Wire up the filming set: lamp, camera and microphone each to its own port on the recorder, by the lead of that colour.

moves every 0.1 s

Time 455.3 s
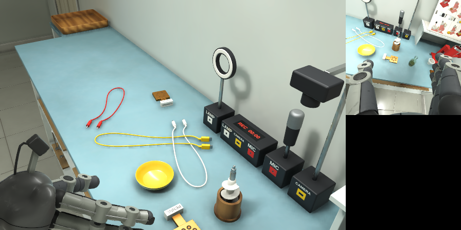C536 R473608334577551540556478420152t500408676i530590678m500590678r470590678e416476322

hold
B505500500
B518500500
B533500500
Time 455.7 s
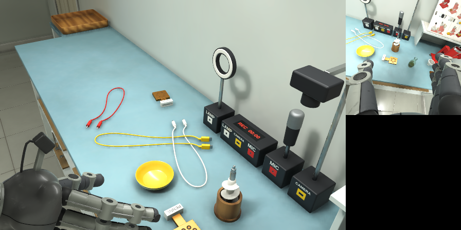C536 R477608335577550540556478420152t500408676i530590678m500590678r470590678e419476323

B545500499
B550500499
B547500499
B536500500
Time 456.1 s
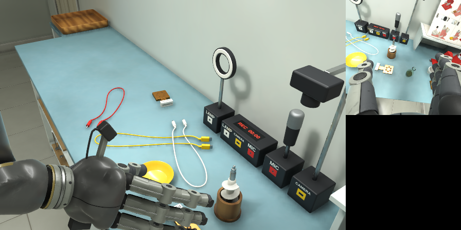C536 R498609342576551540556478420152t500408676i530590678m500590678r470590678e438476330

B521500500
hold
hold
hold
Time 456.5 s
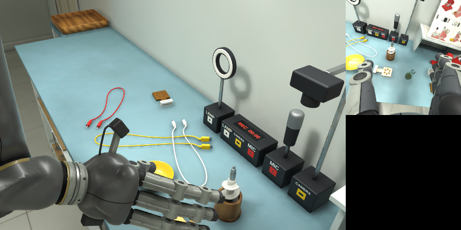C536 R500608343577551540556478420152t500408676i530590678m500590678r470590678e443476332

hold
hold
hold
hold
